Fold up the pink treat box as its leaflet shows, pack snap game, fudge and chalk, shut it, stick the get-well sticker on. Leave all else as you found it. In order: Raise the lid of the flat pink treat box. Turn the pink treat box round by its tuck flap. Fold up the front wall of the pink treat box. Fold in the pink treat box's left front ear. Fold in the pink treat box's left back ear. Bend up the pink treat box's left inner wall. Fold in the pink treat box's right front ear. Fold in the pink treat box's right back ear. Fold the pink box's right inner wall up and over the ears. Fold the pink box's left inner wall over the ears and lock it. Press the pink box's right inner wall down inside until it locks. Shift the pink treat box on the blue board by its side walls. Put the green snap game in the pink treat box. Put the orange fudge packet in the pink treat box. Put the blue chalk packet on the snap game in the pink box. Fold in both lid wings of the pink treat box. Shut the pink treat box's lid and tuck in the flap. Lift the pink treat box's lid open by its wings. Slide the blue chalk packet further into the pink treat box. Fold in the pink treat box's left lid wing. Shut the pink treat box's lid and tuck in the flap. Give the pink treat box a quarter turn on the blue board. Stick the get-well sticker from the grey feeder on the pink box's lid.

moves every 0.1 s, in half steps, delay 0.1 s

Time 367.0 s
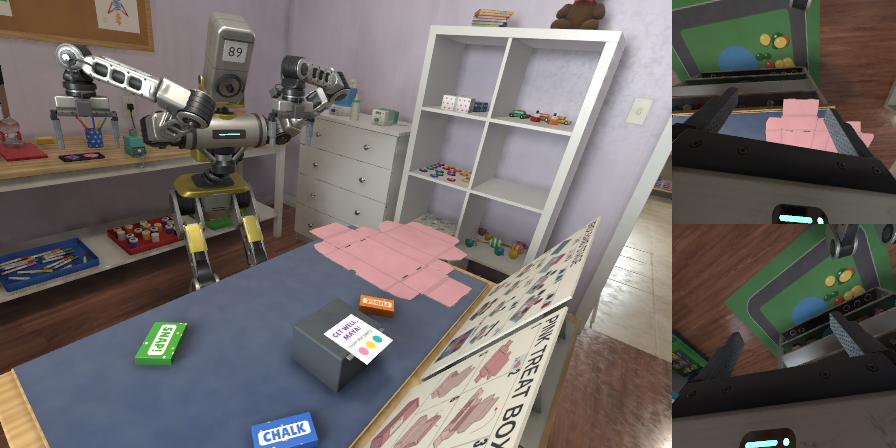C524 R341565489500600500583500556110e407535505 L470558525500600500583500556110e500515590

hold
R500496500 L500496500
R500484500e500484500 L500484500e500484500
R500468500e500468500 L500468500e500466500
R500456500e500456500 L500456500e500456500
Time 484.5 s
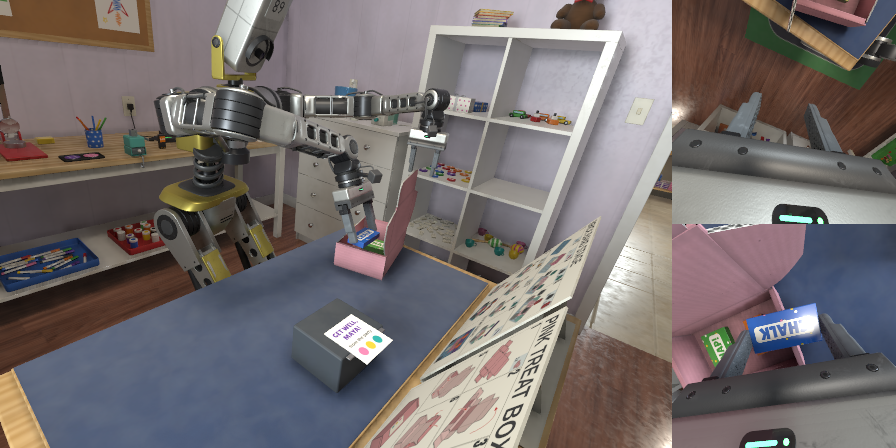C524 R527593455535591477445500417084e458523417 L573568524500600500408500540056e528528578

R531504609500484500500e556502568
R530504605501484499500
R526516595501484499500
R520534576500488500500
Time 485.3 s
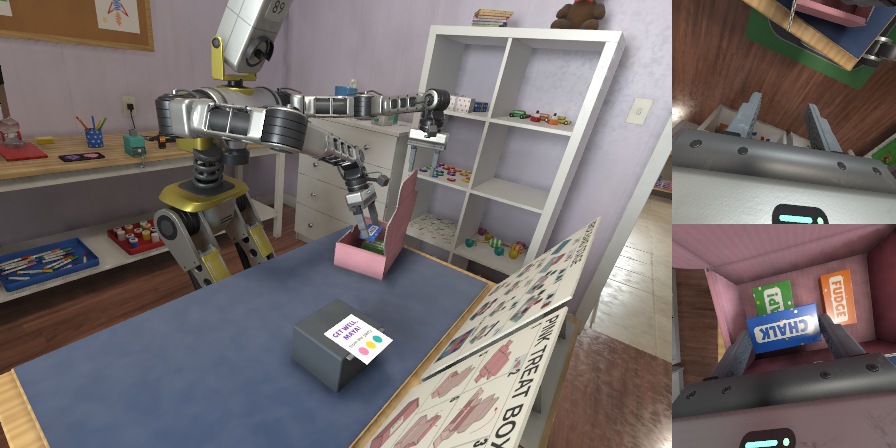C524 R536607487538591483460500408084e476531440 L573568524500600500408500540056e528528578

R499528499
R500510500
hold
R500500500
hold
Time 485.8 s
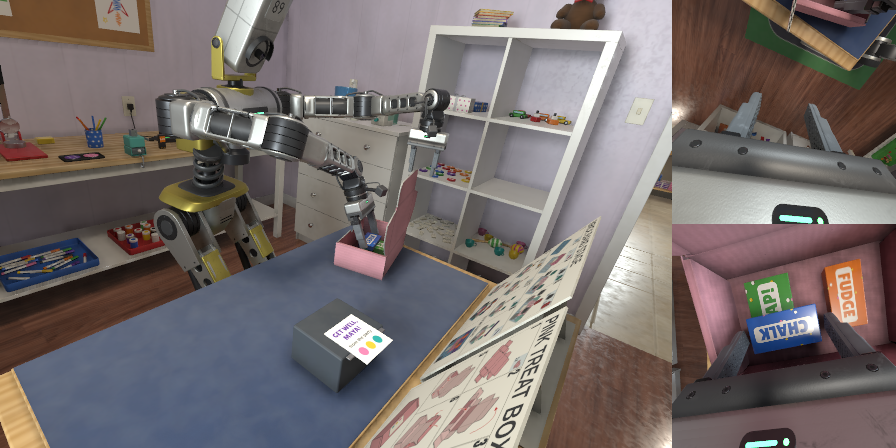C524 R536613487538591483460500408096e476536441 L573568524500600500408500540056e528528578

hold
R500450500
R500402497500498500500
R498388480498486504500e479428470
R494400460497472508500e468440456
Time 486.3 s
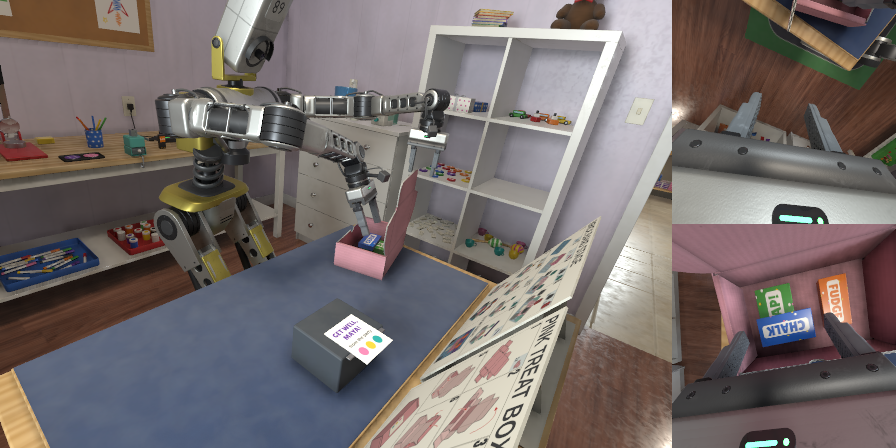C524 R536597485538591484464499407096e474526438 L573568524500600500408500540056e528528578

R492410437495456512500e456450442
R489418424493444517500e448462436
R489420419493438519500
R490424417493436519500
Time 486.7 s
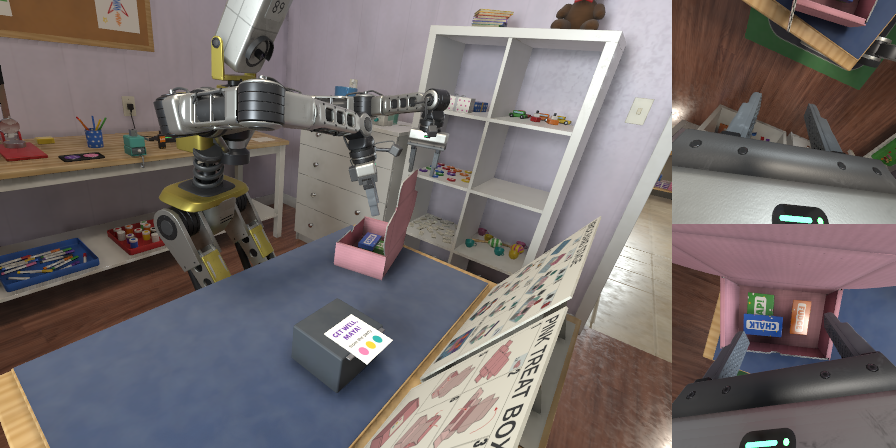C524 R534580472533594492496494400096e466519428 L573568524500600500408500540056e528528578

R489430416492436518500
R488438412492436518500
R488456406492436518500
R486476400492436518489
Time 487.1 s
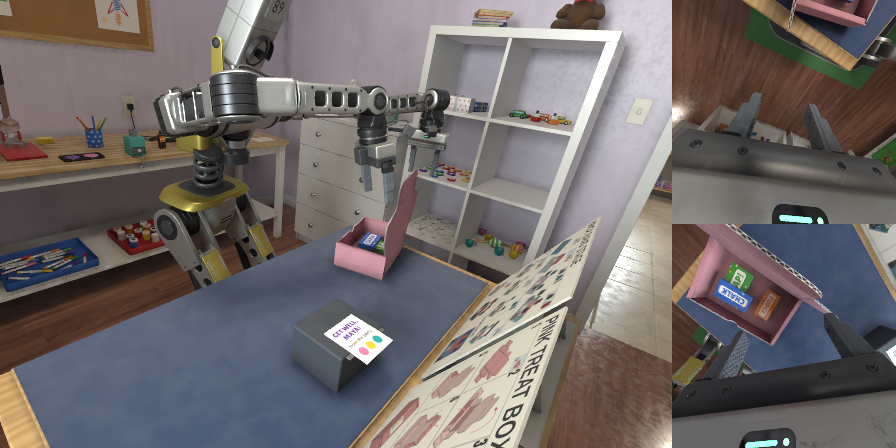C524 R532566453522598501542491410096e457515419 L573568524500600500408500540056e528528578

R486498394490436519500
R486512389490434519462
R487520386490434519500
R485520393492440518500
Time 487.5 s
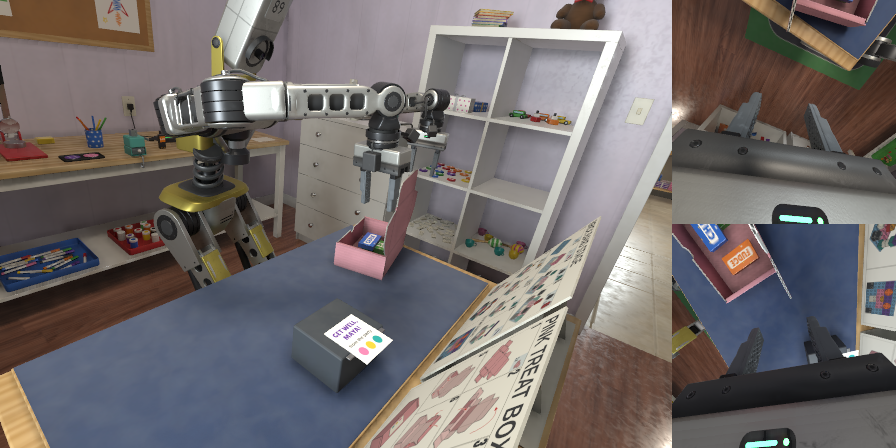C524 R528566427505600502583497445057e454519415 L573568524500600500408500540056e528528578

R490512434497462511500
R496504477498486504500
hold
R501500501
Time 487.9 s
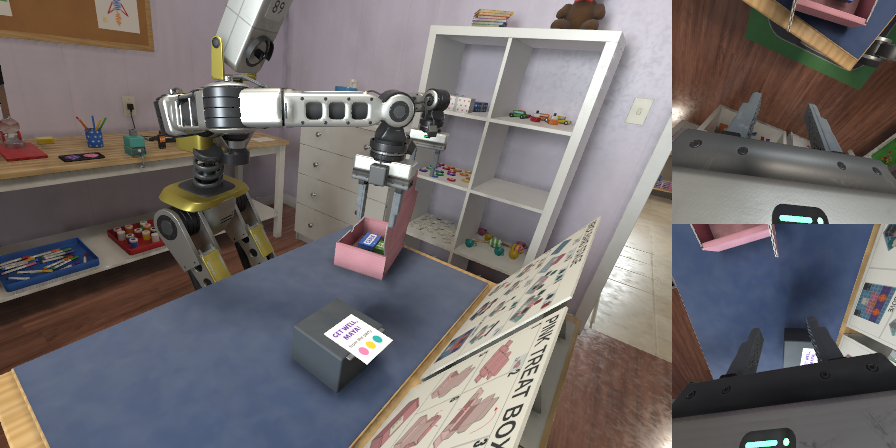C524 R527568419500600501591500459057e455520416 L573568524500600500408500540056e528528578

hold
R505500506 L498500491
R523498538 L487498458500496500500
R544498573 L475498421500492500500
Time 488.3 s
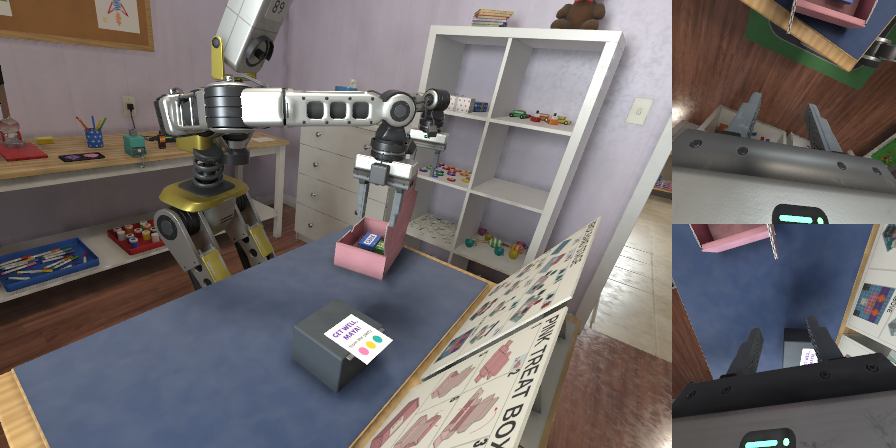C524 R528568420500600500591500459057e455520416 L572568522500600500408500540056e528528577

R553500589 L469498402501492501500
R549506585501498501500 L468504408501492501500
R532526557 L479526438500494500500
R514548528500500500500 L490550471
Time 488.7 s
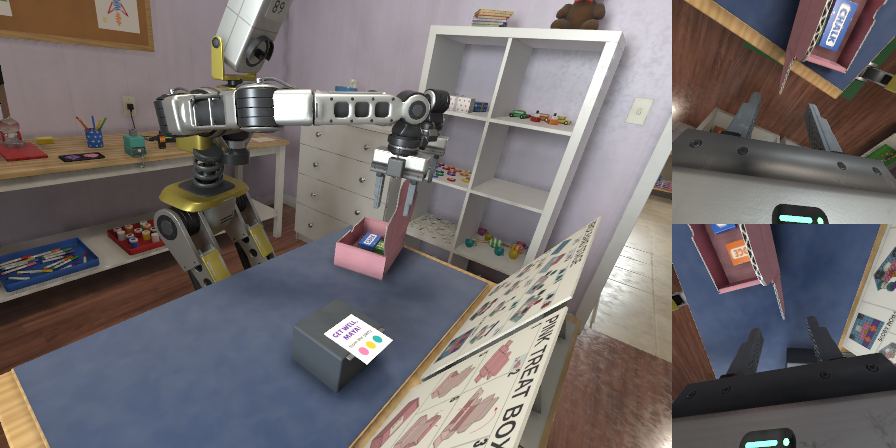C524 R538570438499600501592501460057e468521429 L566570502499600501406499534056e527528560

R504562507 L498564491
R501564501 L499564499
R499542499 L500542503
hold
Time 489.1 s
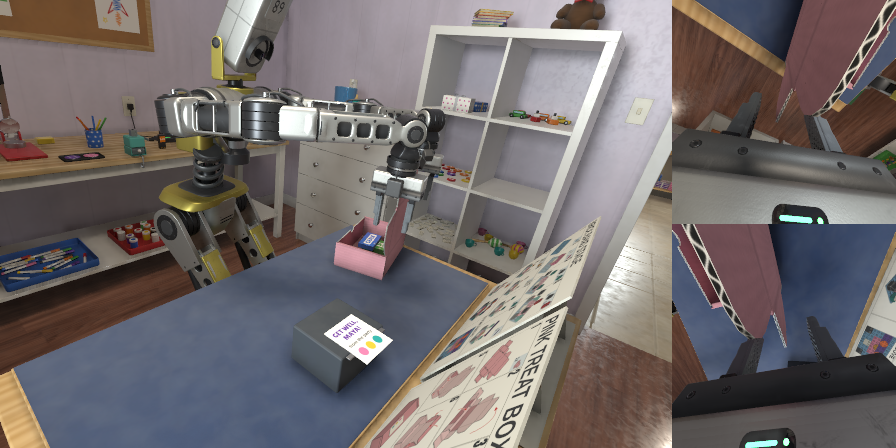C524 R539581439499600501591501460057e468526428 L565581501499600501406499534056e527533561

R500500500
R500498500500500500460 L500498500500500500460
R500500500500500500460 L501500499500500500460
R500500500500500500460 L499500499500500500460
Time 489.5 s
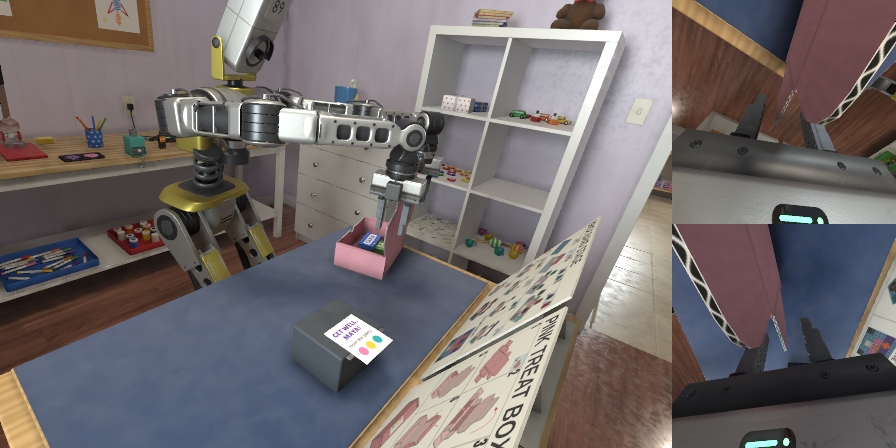C524 R539582439499600500591501460016e468527428 L565582501499600501406499534016e527534561

R500500500500500500484 L499500499500500500484
L500500500
hold
hold
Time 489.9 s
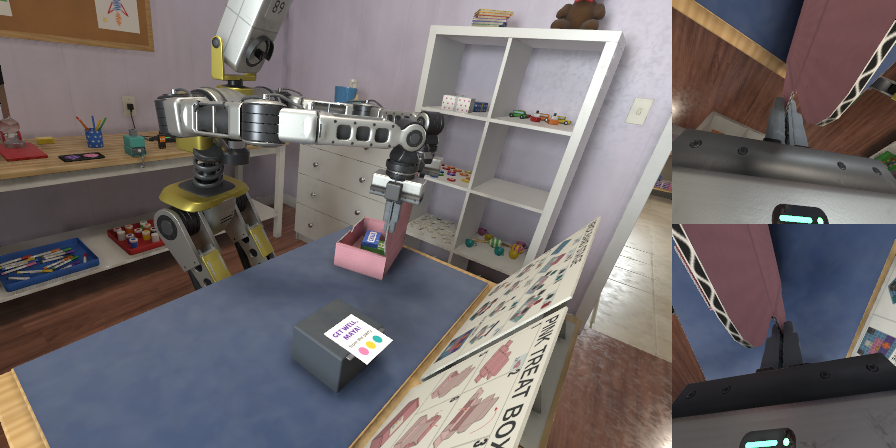C524 R539582439499600501591501460002e468527428 L565582501499600500406499534002e527534561

R491500505500532500500 L490500501500468500500
R484500512500566500500e488486487 L480500505500438500500
R482500516499578501500 L474500501500424500500
R485500519499580501500 L476500497501424501500
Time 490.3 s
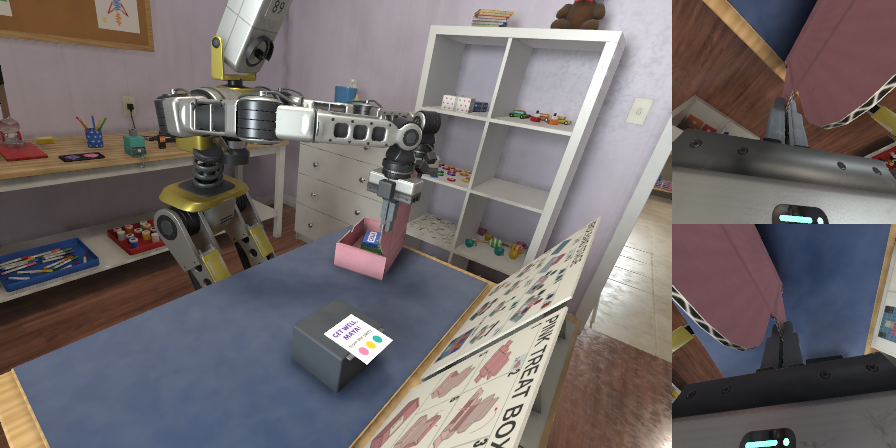C524 R536582441499600501575501434002e467525426 L563582502500600500400500505002e527535563

R486500520499580501500 L476500494501424501500
R489500523499580501500 L476500492500424500500
R491500526499580499500 L477500489499424499500
R493502528497580494500 L477502486496424496500
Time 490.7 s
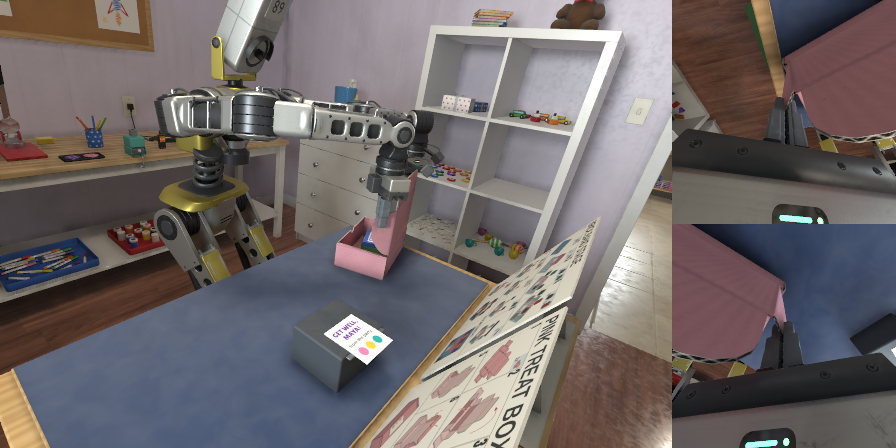C524 R534582446500600500519500402002e465523424 L557582500500600500416500445002e528536565

R490506531497578484500 L472506487489424488500
R485510532494576476500 L468510488484426479500
R484514530496566469500 L466512492480438475500
R483516526493550466500 L470516497477452472500
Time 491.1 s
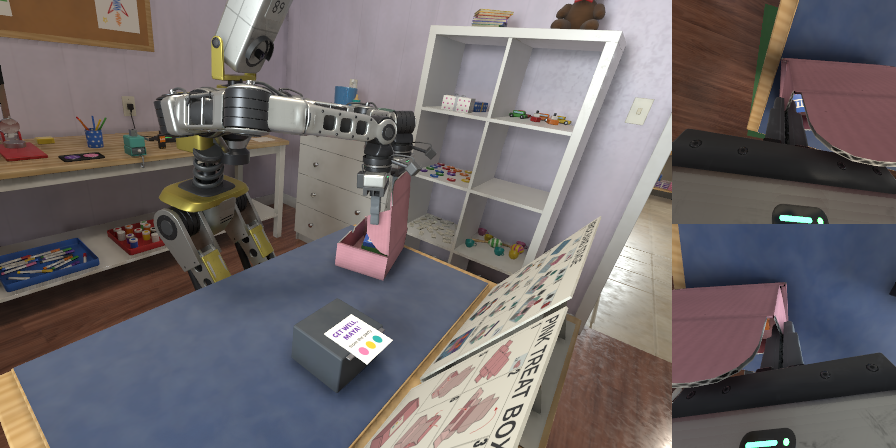C524 R531583452513599495470499405002e462521422 L552583498513599495451502413002e528537570

R481518517491528465500 L474518501479472470500
R480520510488510465500 L478520506482490468500
R480524507485502465500 L481524509485498465500
R481526506485502465500e491502492 L481526509484500464500
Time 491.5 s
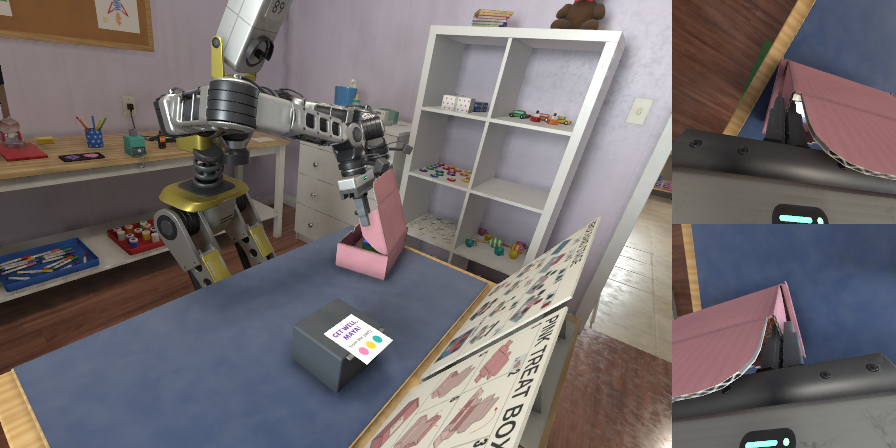C524 R527588455541590482455503411002e455519416 L546588499541590482466497406002e527541580

R484528506484502464500 L483528508484500464500
R486526505485502465500 L485526508485500465511
R491518502491502478500 L490516504490500480500
R499506501 L496506501496500493500
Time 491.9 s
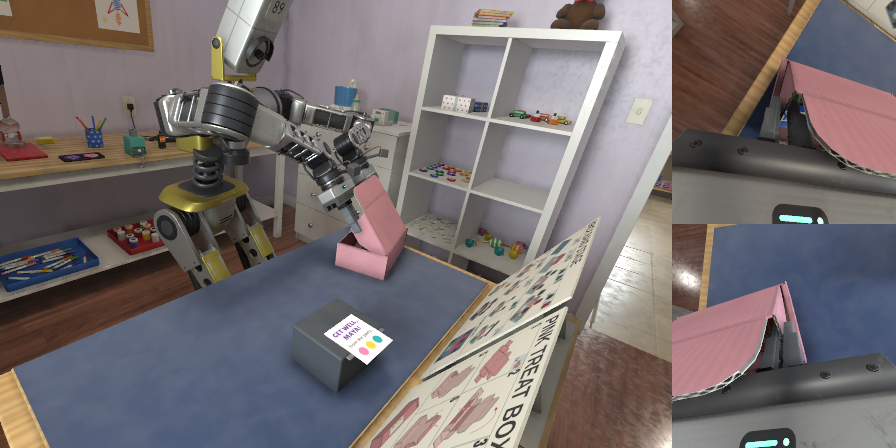C524 R524593457559576474455504411002e455521415 L543593500559577474465496407013e526546584

hold
L499498501
L487484506
L474468510
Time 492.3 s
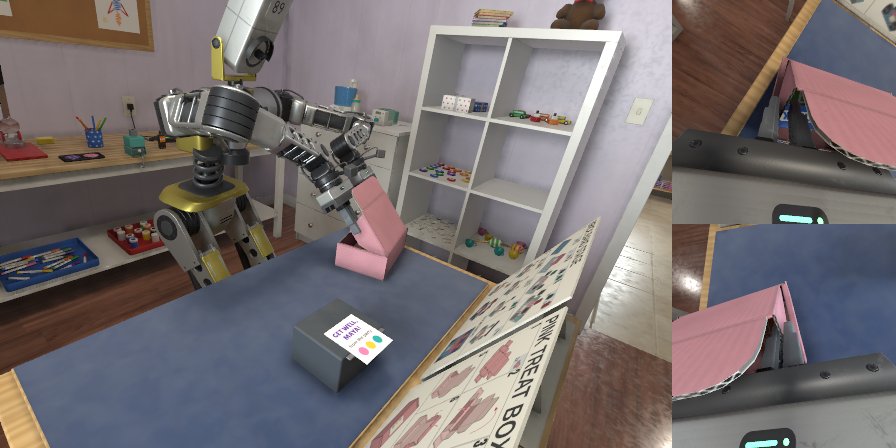C524 R524593457560576474455505411002e455522415 L542592500560575474465496407013e526547585

R500500500 L468460512
L473460518
L496474547501504499500
L519488566503512495500
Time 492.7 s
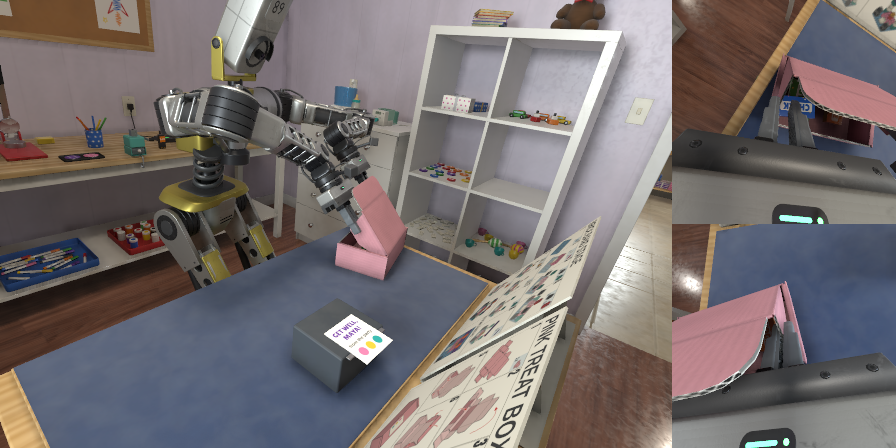C524 R524593457560576474455505411002e455522415 L536584504560575473464496407013e526544586

L522498545509534484500
L509502508520560471513e481482557
L503502489525572465500
L504502486523576463514
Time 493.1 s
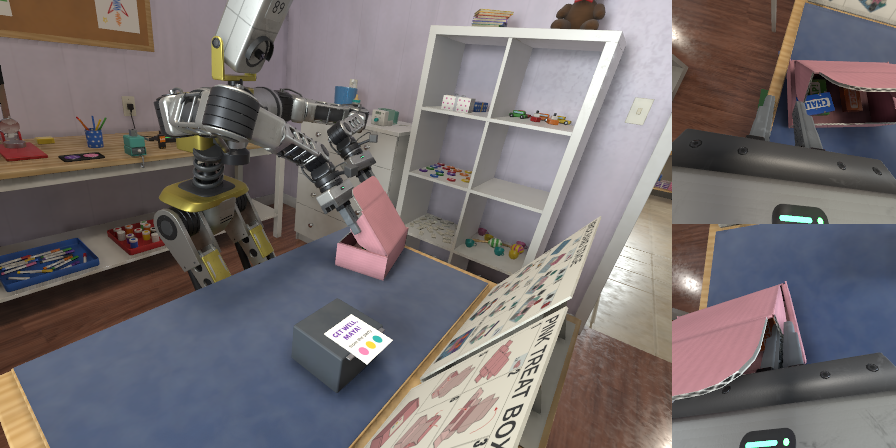C524 R524593457560576473455504411002e455522415 L540584511560568459433516428026e521540604

L504504486523576463500
L502504485523576463512
L502504485523576463500e483478532
L504504486523576463513e489468521
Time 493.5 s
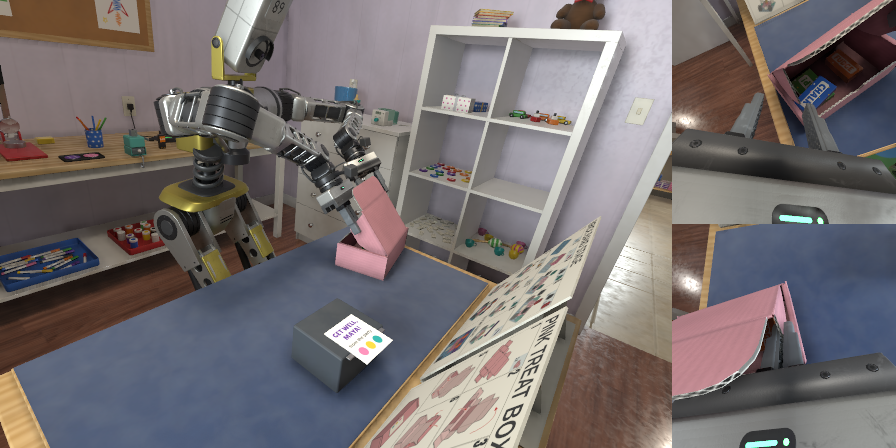C524 R524593457560576473455504411002e455522415 L540585508551562441414542471051e518539611

L502504485523576466500
L502504482522570467512
L508512476516550475500
L510522469509528486500
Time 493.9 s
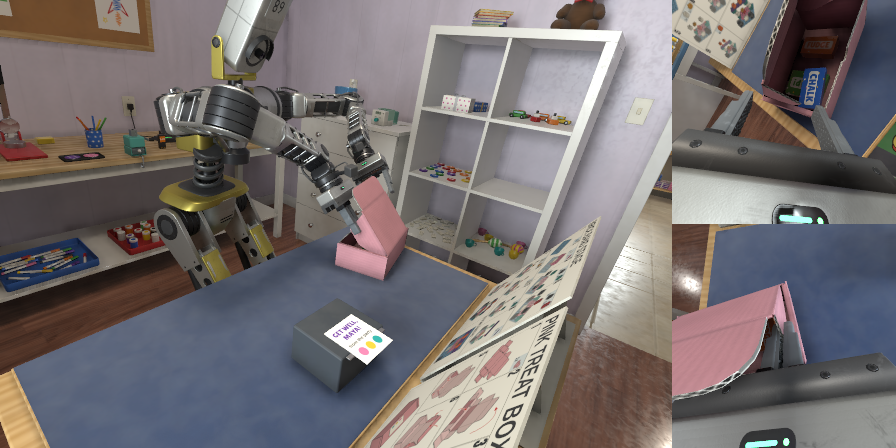C524 R524593457560576473455504411002e456522415 L541586505532563429426563523076e516532613

L512530465503512495500
L512532465501504499480
L507520478
L503506492
